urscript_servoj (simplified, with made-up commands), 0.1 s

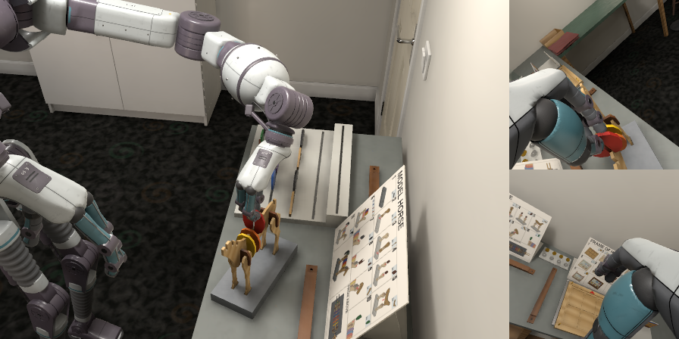R joints 79 78 -41 110 78 -86 28, 600 -478 533, 1 0 -100, 100 0 1, 119, tips 21 -14 152, 30 130 154, 6 130 155. L joints 82 24 -74 71 107 -72 -60, 733 -35 232, -3 -4 -100, 18 98 -5, 0, tips 21 -47 153, 34 -67 154, 9 -68 154. Torso joints 561. Base. Camera 1032 -919 1152, -24 72 -65, 95 30 -2
right: servoj([1.3765, 1.3561, -0.7221, 1.9170, 1.3570, -1.5033, 0.4839])
right: rq_move(0)
right: set_thumb([0.021, -0.014, 0.152])
right: set_index([0.030, 0.130, 0.154])
right: set_middle([0.006, 0.130, 0.155])
left: servoj([1.4291, 0.4135, -1.2962, 1.2461, 1.8649, -1.2609, -1.0402])
left: rq_move(255)
left: set_thumb([0.021, -0.047, 0.153])
left: set_index([0.034, -0.067, 0.154])
left: set_middle([0.009, -0.068, 0.154])
set_torso([0.561])
set_base([0.000, 0.000, 0.0000])

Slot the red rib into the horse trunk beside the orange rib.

left: servoj([1.4218, 0.4125, -1.2962, 1.2431, 1.8611, -1.2567, -1.0453])
left: set_thumb([0.025, -0.076, 0.141])
left: set_index([0.031, -0.053, 0.149])
left: set_middle([0.008, -0.055, 0.148])
